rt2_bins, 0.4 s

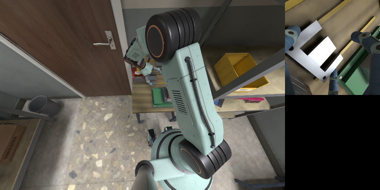R 459 53 890, -5 -62 -79, -90 -32 30, 106, tips 0 -69 148, 39 23 150, -59 37 148. Base. Camera 34 202 1492, 42 -6 -91, -13 -99 0

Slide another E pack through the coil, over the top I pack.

0 110 127 153 128 128 128 91 128 128 128 128 128 128 128 128 128 128 128 128
